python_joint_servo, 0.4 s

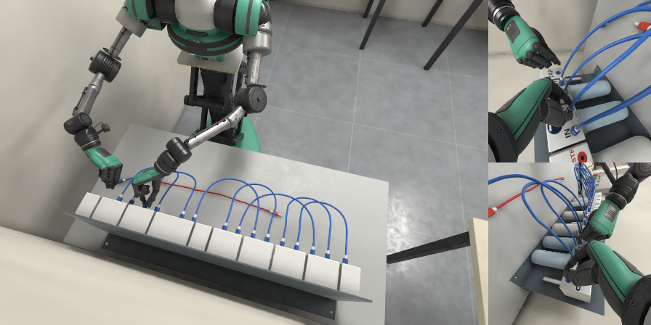R joints 59 28 -40 71 73 -53 -87, 692 -127 207, 71 0 -70, 1 100 1, 0, tips 14 41 124, 17 53 126, 6 44 68, -10 41 60, -21 40 54. L joints 60 11 -41 63 52 -47 -75, 713 18 201, 75 6 -66, -8 100 -1, 0, tips 5 -36 124, 16 -55 125, 7 -45 63, -10 -43 56, -22 -42 51. Torso joints 303. Base. Camera 892 419 1022, -43 -14 -89, -26 97 -2
right.servo_j([1.024, 0.483, -0.702, 1.232, 1.277, -0.933, -1.516])
right.gripper.move(0.000)
right.move_thumb(0.014, 0.041, 0.124)
right.move_index(0.017, 0.053, 0.126)
right.move_middle(0.006, 0.044, 0.068)
right.move_ring(-0.010, 0.041, 0.060)
right.move_little(-0.021, 0.040, 0.054)
left.servo_j([1.047, 0.195, -0.722, 1.106, 0.910, -0.825, -1.306])
left.gripper.move(0.000)
left.move_thumb(0.005, -0.036, 0.124)
left.move_index(0.016, -0.055, 0.125)
left.move_middle(0.007, -0.045, 0.063)
left.move_ring(-0.010, -0.043, 0.056)
left.move_little(-0.022, -0.042, 0.051)
torso.move(0.303)
base.move(0.000, 0.000, 0.000)

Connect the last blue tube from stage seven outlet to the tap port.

right.servo_j([1.027, 0.478, -0.702, 1.218, 1.281, -0.933, -1.525])
right.move_thumb(0.015, 0.044, 0.123)
right.move_index(0.018, 0.049, 0.125)
right.move_ring(-0.010, 0.041, 0.059)
right.move_little(-0.021, 0.040, 0.055)
left.servo_j([1.071, 0.175, -0.716, 1.043, 0.960, -0.817, -1.378])
left.move_thumb(0.008, -0.058, 0.116)
left.move_index(0.020, -0.036, 0.116)
